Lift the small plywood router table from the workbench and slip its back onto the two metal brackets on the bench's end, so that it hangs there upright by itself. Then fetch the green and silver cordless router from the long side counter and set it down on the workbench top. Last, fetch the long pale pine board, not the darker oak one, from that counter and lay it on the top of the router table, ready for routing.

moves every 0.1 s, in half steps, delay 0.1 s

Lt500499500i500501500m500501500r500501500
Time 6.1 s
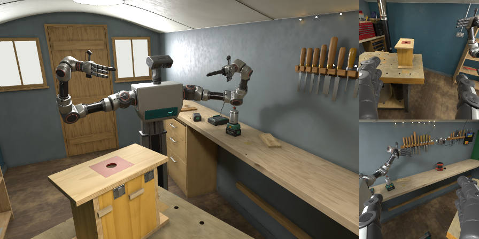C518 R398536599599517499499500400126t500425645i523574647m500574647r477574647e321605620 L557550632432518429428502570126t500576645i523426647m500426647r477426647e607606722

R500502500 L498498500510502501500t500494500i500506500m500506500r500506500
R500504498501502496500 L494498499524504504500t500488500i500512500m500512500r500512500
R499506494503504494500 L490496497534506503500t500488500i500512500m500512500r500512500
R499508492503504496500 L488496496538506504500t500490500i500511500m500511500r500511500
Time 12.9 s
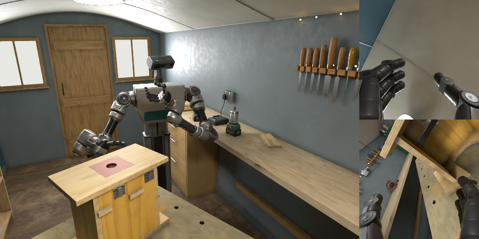C518 R415631515577521440448575460126t500425645i523574647m500574647r477574647e364666619 L457560586443436449578439489050t500535645i523467647m500467647r477467647e546655644

B550509427
B550512426
B548514428
B544515433
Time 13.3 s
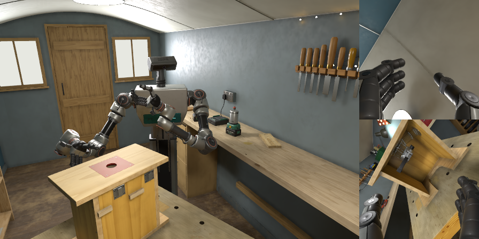C518 R384631508562521424440575473126t500425645i523574647m500574647r477574647e356666620 L440560568433436463574439472050t500535645i523467647m500467647r477467647e539655606

B538515440
B531515450
B523512462
B514508476
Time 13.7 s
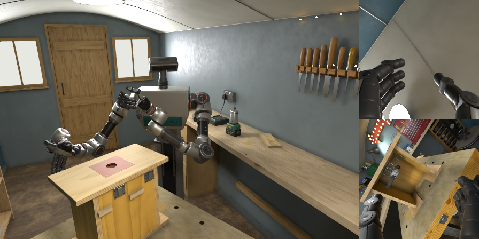C518 R362632509548521415437576483126t500425645i523574647m500574647r477574647e353666624 L427560557427436475568439460050t500535645i523467647m500467647r477467647e530655576

B505504490
hold
hold
hold
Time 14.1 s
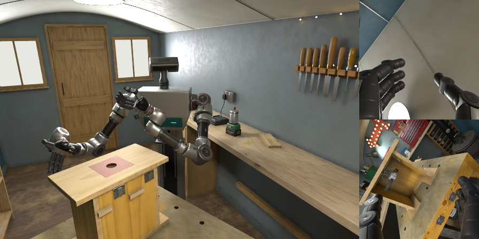C518 R359631510545521413436575485126t500425645i523574647m500574647r477574647e353666626 L426560557427436477567438458050t500535645i523467647m500467647r477467647e528655570

hold
hold
hold
hold
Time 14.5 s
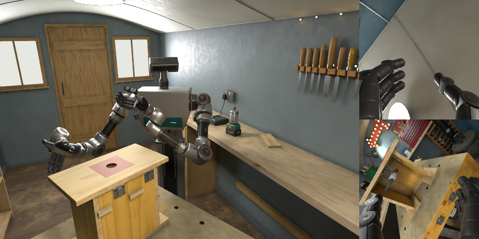C518 R359632510545521413436575485126t500425645i523574647m500574647r477574647e353666626 L426560557427436477567438458050t500535645i523467647m500467647r477467647e528655570

hold
hold
hold
R500508500e500508500 L500508500e500508500
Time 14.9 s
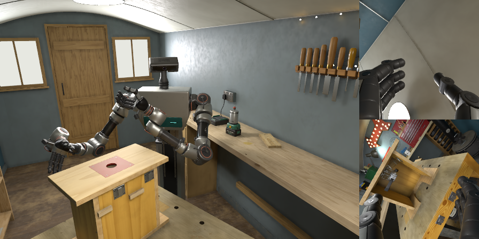C518 R359631510545521413436575485126t500425645i523574647m500574647r477574647e353666626 L425560557427436477567438458050t500535645i523467647m500467647r477467647e528655570

R500524500e500524500 L500524500e500524500
R500540500e500538500 L500540500e500540502
R500550500e502546502 L500550498e499552508
R500552500e504546503 L500552498e497554510
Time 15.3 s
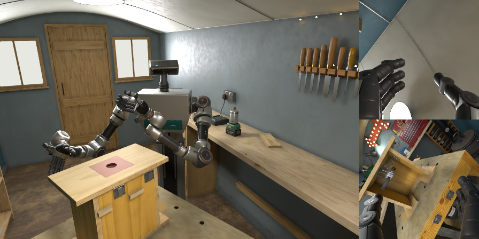C518 R359638510545521413436575485126t500425645i523574647m500574647r477574647e353671626 L426566557427436477567438458050t500535645i523467647m500467647r477467647e528660570

R500546500e502544502 L500546500e497548506
R500540500e500540500 L500540502e500540498
R500528500e497536495 L500530502e502526488
R500512498e495522495 Le502510486
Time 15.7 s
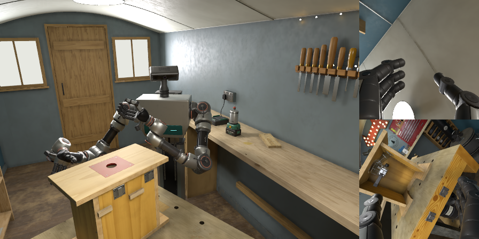C518 R359648510545521413436576485126t500425645i523574647m500574647r477574647e354681626 L426576557427436477567438458050t500535645i523467647m500467647r477467647e528671571

Re496506497
hold
hold
R500502502
